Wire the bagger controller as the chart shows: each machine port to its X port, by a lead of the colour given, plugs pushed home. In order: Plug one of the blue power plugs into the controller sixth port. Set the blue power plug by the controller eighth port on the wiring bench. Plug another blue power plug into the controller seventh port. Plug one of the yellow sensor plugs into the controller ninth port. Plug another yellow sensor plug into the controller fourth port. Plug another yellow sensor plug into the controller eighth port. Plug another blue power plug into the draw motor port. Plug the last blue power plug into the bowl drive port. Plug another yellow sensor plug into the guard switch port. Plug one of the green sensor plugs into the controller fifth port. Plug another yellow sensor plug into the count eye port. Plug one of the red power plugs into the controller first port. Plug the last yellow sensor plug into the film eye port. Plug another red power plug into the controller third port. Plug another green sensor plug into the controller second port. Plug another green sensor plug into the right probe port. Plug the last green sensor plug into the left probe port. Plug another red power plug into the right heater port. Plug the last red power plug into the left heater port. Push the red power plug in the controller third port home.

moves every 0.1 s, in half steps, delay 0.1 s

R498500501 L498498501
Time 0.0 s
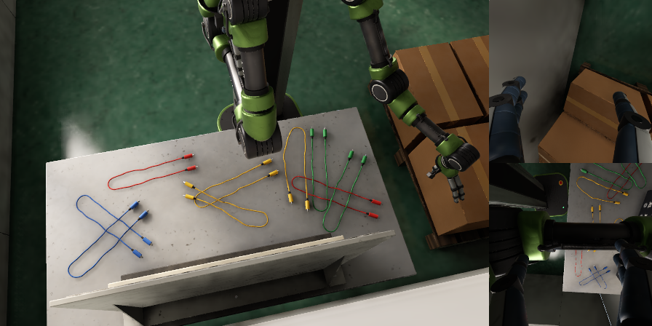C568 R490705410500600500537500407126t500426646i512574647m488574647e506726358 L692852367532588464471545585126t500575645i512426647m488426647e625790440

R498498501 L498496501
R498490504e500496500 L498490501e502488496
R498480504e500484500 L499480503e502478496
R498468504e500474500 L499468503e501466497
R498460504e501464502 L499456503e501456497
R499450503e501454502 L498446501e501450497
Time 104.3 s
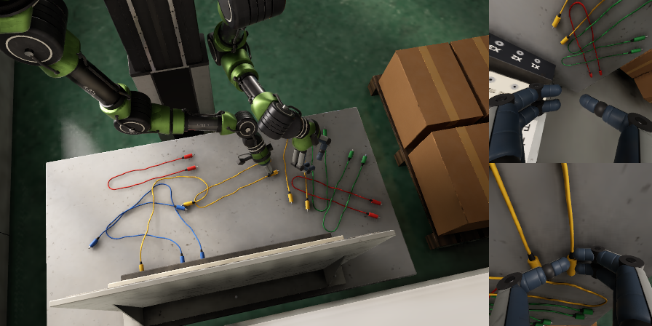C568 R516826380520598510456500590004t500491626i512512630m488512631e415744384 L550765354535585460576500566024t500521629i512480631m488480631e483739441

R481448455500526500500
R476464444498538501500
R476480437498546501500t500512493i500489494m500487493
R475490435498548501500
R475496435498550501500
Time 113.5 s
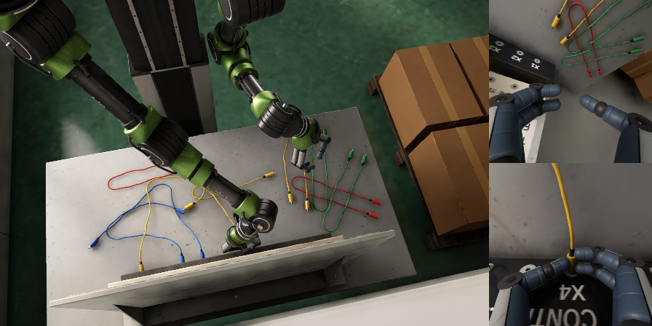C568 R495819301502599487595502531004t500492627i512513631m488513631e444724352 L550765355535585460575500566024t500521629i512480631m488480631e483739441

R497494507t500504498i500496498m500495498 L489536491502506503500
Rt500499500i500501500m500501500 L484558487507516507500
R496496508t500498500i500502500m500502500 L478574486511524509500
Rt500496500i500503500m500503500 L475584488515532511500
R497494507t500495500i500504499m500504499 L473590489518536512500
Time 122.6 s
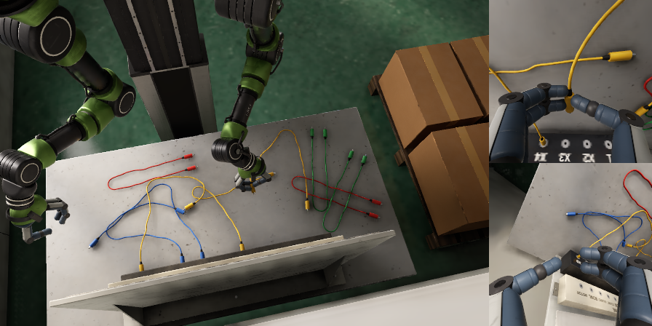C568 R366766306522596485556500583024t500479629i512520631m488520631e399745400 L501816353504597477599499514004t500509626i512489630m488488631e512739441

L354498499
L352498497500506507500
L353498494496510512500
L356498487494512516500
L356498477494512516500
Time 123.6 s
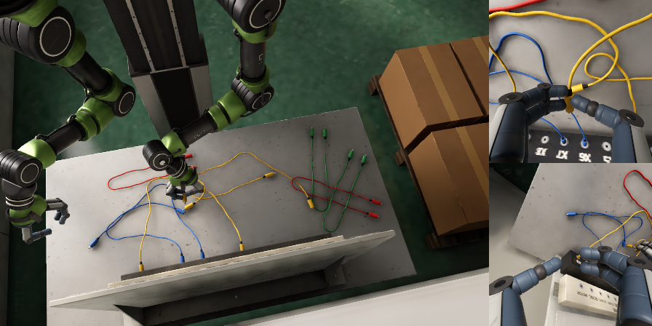C568 R366766306522596485556500583024t500479629i512520631m488520631e399745400 L444815342492596474600509503004t500509626i512489630m488488631e503747407

L432496377508496487500
L454496369510494486500
L468498369509494484500
L477502375
L485506382503498493500
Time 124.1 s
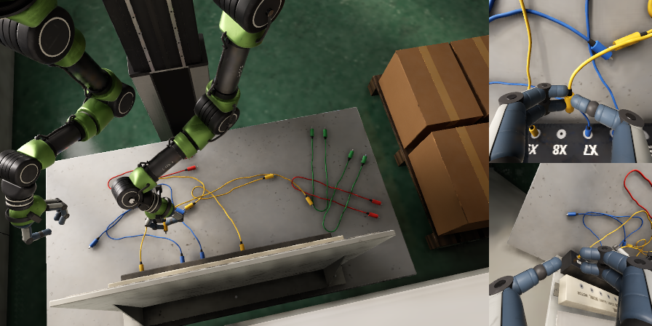C568 R365766306522596485556500583024t500479629i512520631m488520631e399745400 L431815317502598480600499507004t500509626i512489630m488488631e477743385

L490512400
L495514419
L501516441
L502514457
L505510475
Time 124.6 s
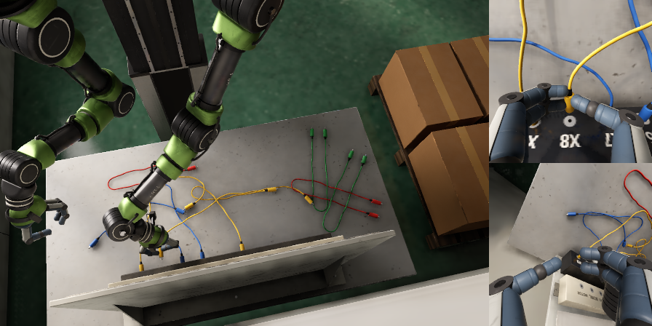C568 R365766306522596485556500583024t500479629i512520631m488520631e399745400 L429818298504598481600497507004t500509626i512489630m488488631e464733367

Lt500487491i500513492
Lt500490494i500510494m500513492
L501498502
hold
Lm500513493
L500498500501498502500
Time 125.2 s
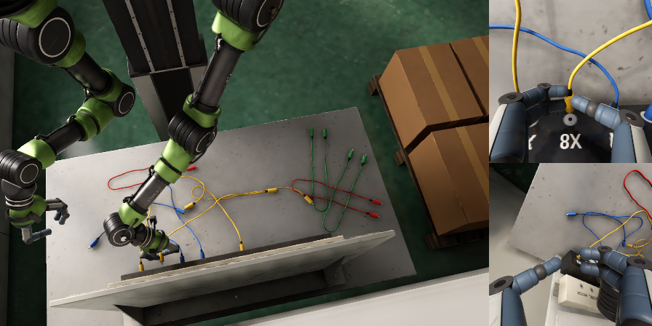C568 R365766306522596485556500583024t500479629i512520631m488520631e399745400 L430819295504598481600497507004t500509626i512489630m488488631e462730364

L502498496501496502500
L503498493
L502498492498494501500
L502498492498494501500
L502498492499492503500
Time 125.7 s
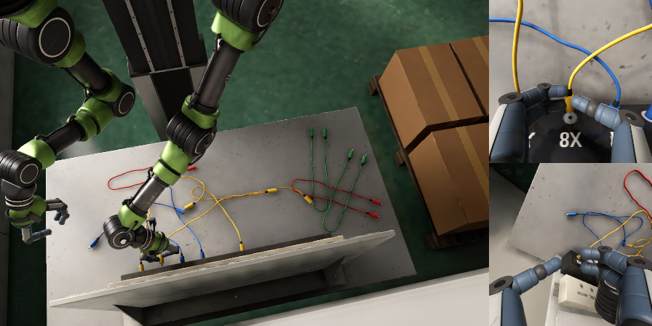C568 R365766306522596485556500583024t500479629i512520631m488520631e399745400 L430819294504598481599498510004t500509627i512489630m488488632e462729362

L503498491
L503498491
L503498491
L503498491
L503498491
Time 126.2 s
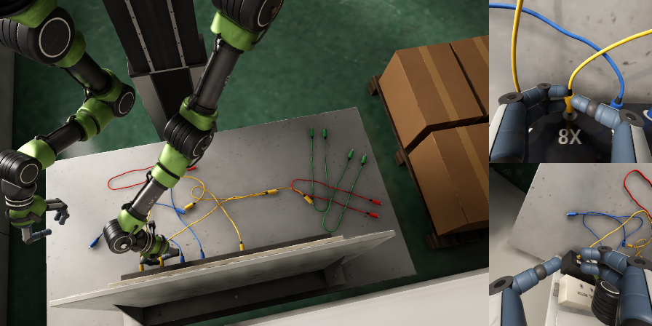C568 R365766306522596485556500583024t500479629i512520631m488520631e399745400 L430820291503598481599499513004t500509627i512489630m488488632e461727359

L505496489
L505496489t500489493i500510494m500513492
L504496488t500487491i500512493m500515491
L504496488t500485490i500513492m500516490
Lt500485489m500517489
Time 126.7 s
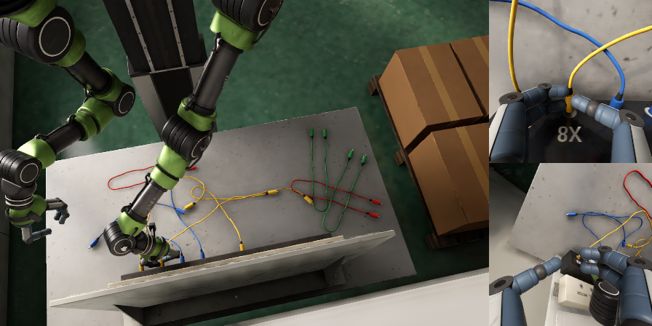C568 R365766306522596485556500583024t500479629i512520631m488520631e399745400 L430819290503598482599499513003t500509627i512490630m488488632e460725357

hold
hold
L502494492
L502492492
L500490490
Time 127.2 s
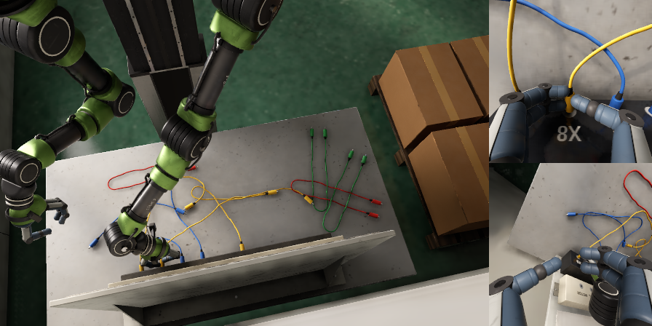C568 R365766306522596485556500583024t500479629i512520631m488520631e399745400 L431819290503598482599499513003t500509627i512490630m488488632e460724357

L501490487
L503492483
L504492481
L504492478
L502492479
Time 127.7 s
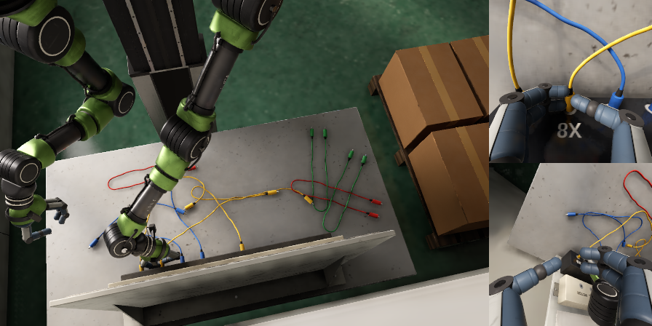C568 R365766306522596485556500583024t500479629i512520631m488520631e399745400 L431819289503598482599499513003t500509627i512490630m488488632e459724356

L504492481
hold
hold
hold
hold
L501492494t500487491i500512493m500515490
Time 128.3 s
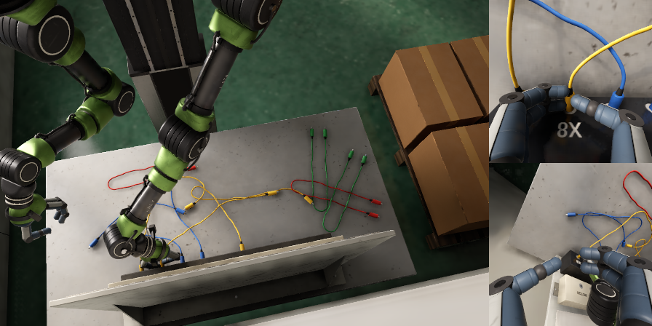C568 R365765307522596485556500583024t500479629i512520631m488520631e399745400 L431819289504598482599499513003t500509627i512490630m488488632e459722354

L499492506t500496497i500503497m500506494
L497492507t500508502i500494500m500496498
Lt500512503i500490501m500492499
L500496507t500513503i500489501m500491500
L501496509t500507501i500493501m500494500
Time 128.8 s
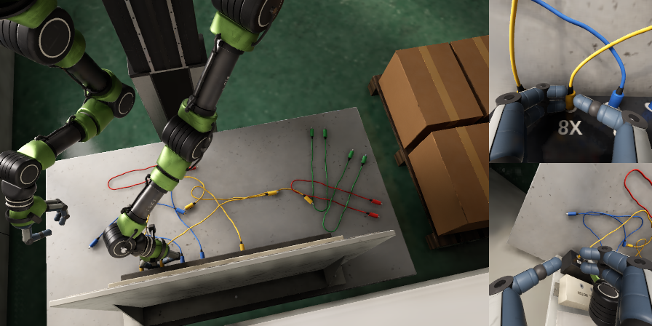C568 R366766305522596485556500583024t500479629i512520631m488520631e399745400 L430818288503598481599499513013t500515628i512486630m488485630e460725357

L500482514t500502500i500498500m500498500
R504500502 L502466521
R519506496 L508452529
R539516490500498500500 L516446538499502498500
R566530484 L529444543497508499500
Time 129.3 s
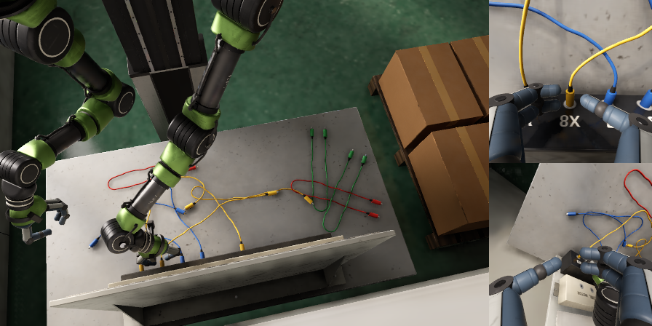C568 R366766306522596485556500583024t500479629i512520631m488520631e399745400 L430814291503598481599499513025t500522629i512479630m488480630e463730362

R585542483501496502500 L543446545494512499500
R604552485501494502500 L561452546490518500500
R615558491 L574458548487522499500
R623564503498492501500 L589458553487526499500
R625564516498492501500 L599456556486528500500
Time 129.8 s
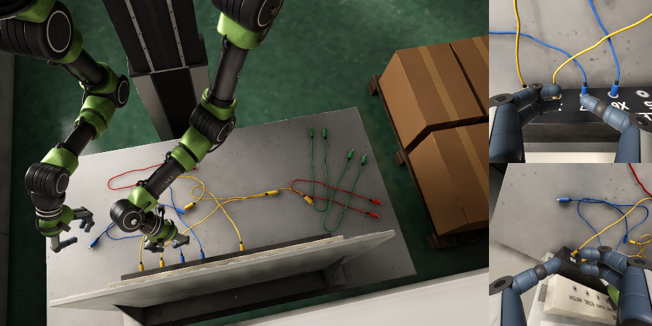C568 R383775302522597487554499584024t500479629i512520631m488520631e395744406 L439803300501597477600500504025t500522629i512480630m488480631e476741378

R624566529500492500500 L608454559483530500500
R621566538501492502500 L615452562483532500500
R618566545501492502500 L618452562481532501500
R616566552500492500500 L621450563482532502500
R611564560500492500500 L621452563482534505500
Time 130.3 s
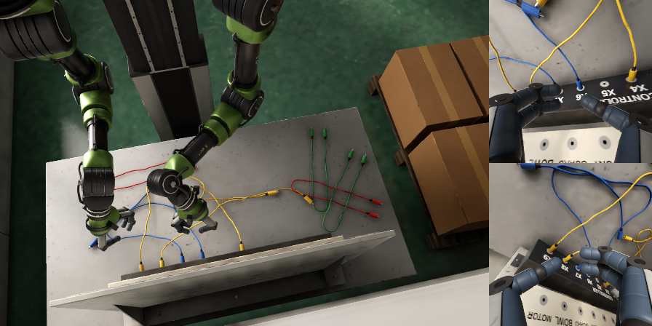C568 R409789307521597489549500587024t500479629i512520631m488520631e382742412 L461794311494594466598500483025t500522629i512480630m488480630e497747402

R606564570500492500500 L619450564482534505500
R598560583500492500500 L616452563482534505500
R588558593501492502500 L612452561483532504500
R573554593 L602456554485528506500
R559552583502494499500 L592460549486526505500
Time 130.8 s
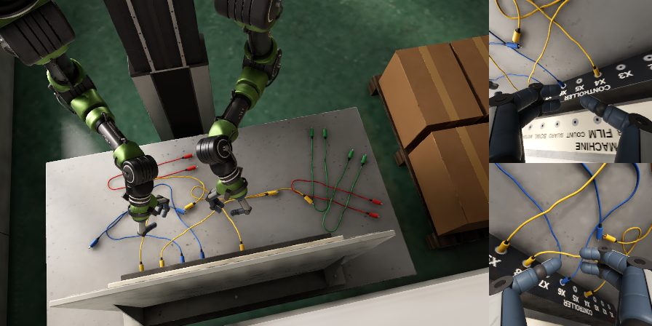C568 R430802322520597490544500590024t500479629i512520631m488520631e369742406 L485784323481589459591501459025t500522629i512480630m488480630e510742434

R542552565502496499500 L577464542488520503500
R528548544 L568468536489516502500
R515534526 L563472532492510503500
L559474530494508502500
L544480521
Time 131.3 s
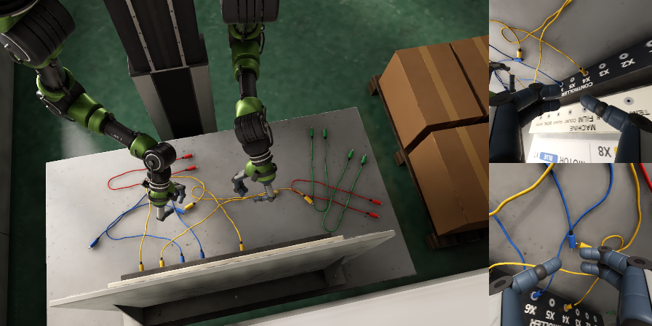C568 R439812334520597490542500591024t500479629i512520631m488520631e363742399 L502777332472585456584500446025t500522629i512480630m488480630e494735452

hold
hold
hold
hold
hold
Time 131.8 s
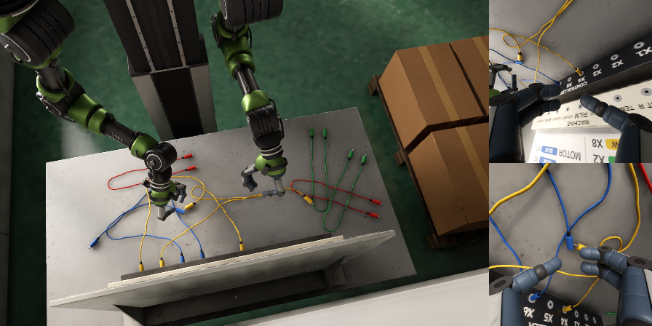C568 R440813335520597491542500591024t500479629i512520631m488520631e363742399 L507774334471584455583499444025t500522629i512480630m488480630e485733452

R498520501500492500500
R499540503500484500500
R498552504500482500500
R498550501499484498500
R498542501
R498536501
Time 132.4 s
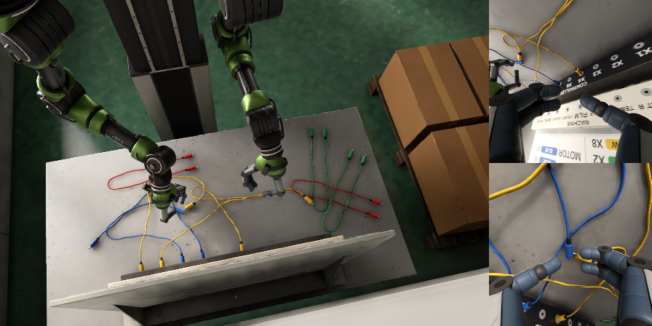C568 R440820335521597493534500594024t500479629i512520631m488520631e363742399 L507774334471584455583499444025t500522629i512480630m488480630e485733452

R501528502500498500500
R499522503
R502512506
R503506512
R506502515
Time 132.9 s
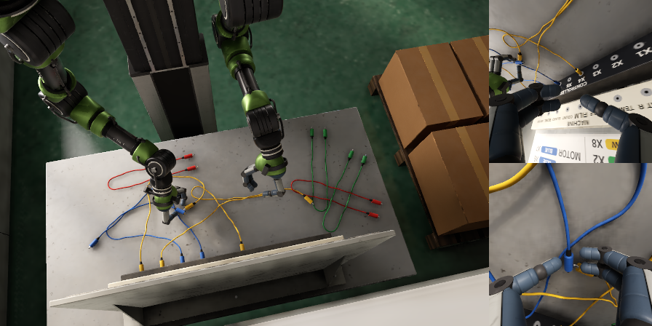C568 R439826336521597493532500595024t500479629i512520631m488520631e364742399 L507774334471584455583499444025t500522629i512480630m488480630e485733452

R505500518
R505500518
R504500517
R503502512
R503506508t500499501
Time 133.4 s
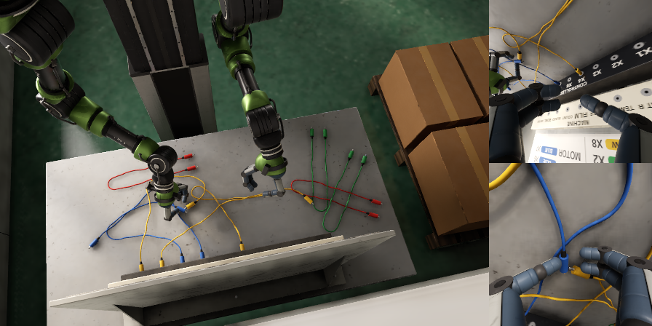C568 R441826339521597493532500595024t500479629i512520631m488520631e363742397 L507774334471584455583499444025t500522629i512480630m488480630e485733452

R501510504
R501512502
hold
hold
hold
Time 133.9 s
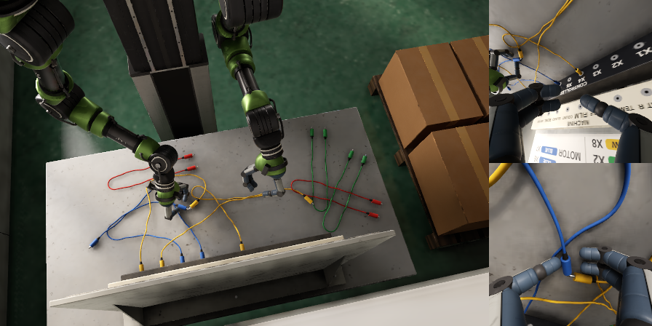C568 R441827340521597493532500595025t500478629i512520630m488520631e363742396 L507774334471584455583499444025t500522629i512480630m488480630e485733452

hold
hold
Rt500501501
hold
Rt500503501i500498501m500497500
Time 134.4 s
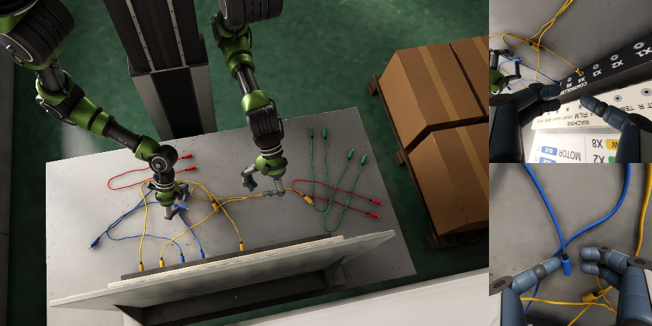C568 R441827340521597493532500595025t500479629i512520630m488520631e363742396 L507774335471584455583499444025t500522629i512480630m488480630e485733452

Rt500505500i500495501m500494500
Rt500506499i500495500
R499502503t500506499i500495500m500494499
R498502501t500505500i500495501m500494500
Rt500505500i500496501m500495500
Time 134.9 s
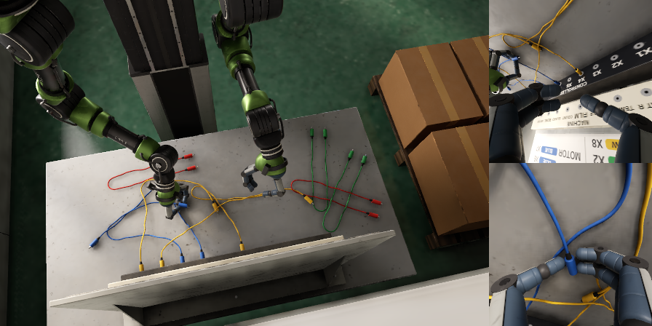C568 R441828340521597493532500595013t500485629i512515630m488515631e363742396 L507774334471584455583499444025t500522629i512480630m488480630e485733452

Rt500499500i500496501m500500499
Ri500495500m500501499
Rt500501499i500499500m500498499
Rt500506497i500498499m500495498
Rt500510495i500496498m500492497
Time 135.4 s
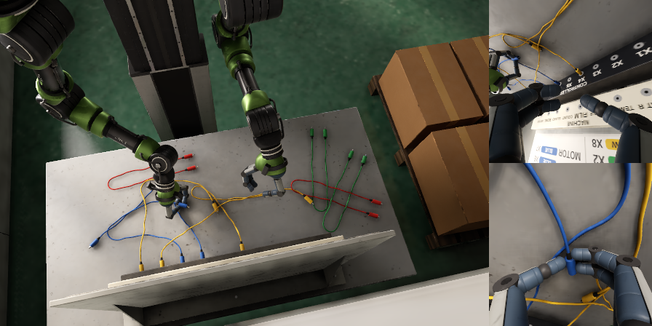C568 R441828340521597493532500595009t500485629i512509630m488513631e363742396 L507774334471584455583499444025t500522629i512480630m488480630e485733452

Rt500511494i500494497m500491496
hold
hold
hold
hold
